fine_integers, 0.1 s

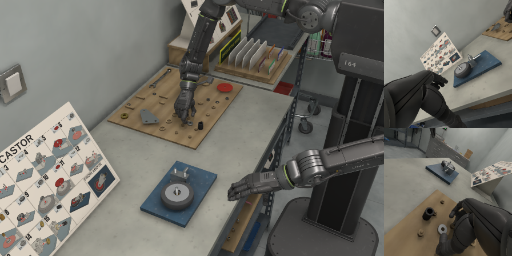R 270 -550 29, -2 17 -98, 100 9 0, 23, tips 14 15 91, 14 64 91, 5 37 62, -9 33 56, -18 33 50. L 588 -168 117, 12 -27 -96, -41 87 -29, 81, tips 13 10 103, 18 -89 104, 3 -90 105, -11 -90 102, -24 -88 86. Base. Camera 1316 101 938, -68 -41 -61, -52 85 0
27033,-55046,2915,-20292,-22202,-1762,2301,1358,1467,9081,1355,6394,9144,537,3664,6230,-851,3330,5586,-1816,3319,5038,58821,-16779,11661,-6618,29736,-4447,8060,1265,1040,10328,1773,-8906,10425,334,-8955,10524,-1054,-9009,10211,-2366,-8788,8574,0,0,0

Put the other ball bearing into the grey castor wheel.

27085,-54954,2614,-20296,-22204,-1755,1367,1346,2046,8952,1393,5862,9014,537,3659,6129,-851,3375,5442,-1805,3319,4931,58828,-16776,11661,-6619,29738,-4449,8060,1263,1036,10330,1774,-8905,10425,334,-8955,10525,-1055,-9011,10210,-2367,-8788,8574,1,-4,1
